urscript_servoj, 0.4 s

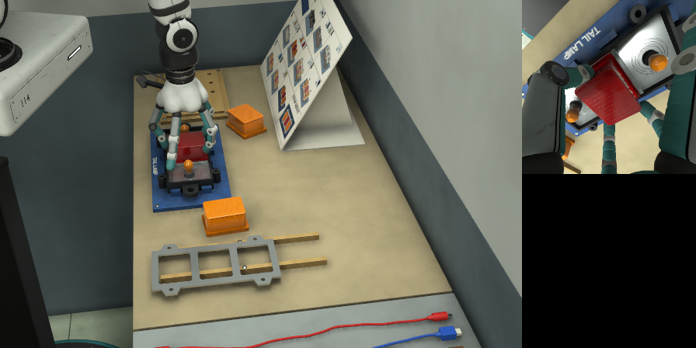R joints -47 42 128 10 10 16, 308 281 70, -2 2 -100, 93 37 -1, 80, tips 0 -43 149, 112 -36 130, 30 41 149, -29 41 148, -112 -36 130. Torso joints 858. Base. Camera 802 -985 901, -21 80 -57, 97 23 -3
servoj([-0.8263, 0.7243, 2.2409, 0.1695, 0.1768, 0.2816])
rq_move(127)
set_thumb([0.000, -0.043, 0.149])
set_index([0.112, -0.036, 0.130])
set_middle([0.030, 0.041, 0.149])
set_ring([-0.029, 0.041, 0.148])
set_little([-0.112, -0.036, 0.130])
set_torso([0.858])
set_base([0.000, 0.000, 0.0000])

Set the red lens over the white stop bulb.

servoj([-0.8359, 0.7330, 2.2282, 0.1042, 0.1899, 0.3572])
rq_move(151)
set_thumb([0.000, -0.037, 0.148])
set_index([0.114, -0.037, 0.128])
set_middle([0.027, 0.037, 0.148])
set_ring([-0.025, 0.035, 0.148])
set_little([-0.114, -0.037, 0.128])
set_base([0.000, 0.000, -0.0001])
